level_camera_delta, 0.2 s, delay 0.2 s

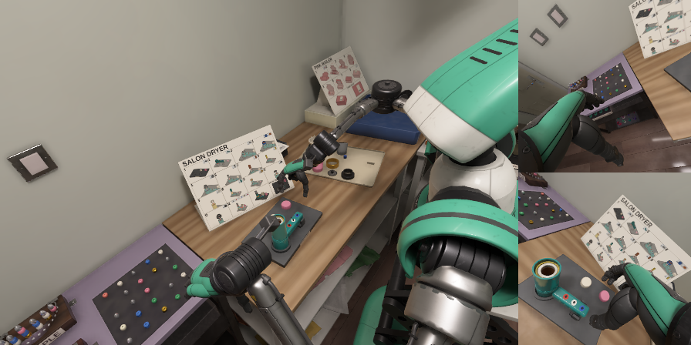R 31 630 717, -6 99 -11, -87 0 50, 70, tips 15 4 125, 24 89 126, 6 89 125, -10 40 66, -21 39 60. L -150 521 294, 0 100 0, 85 0 -52, 96, tips 15 12 123, 21 -106 124, 4 -106 125, -13 -107 122, -28 -104 102. Base. Camera 799, -9 59 80, 99 15 0

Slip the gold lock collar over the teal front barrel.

R552514585490497505499t500500500i500500500m500500500r500500500l500500500 L500500500500500500500 B500500500
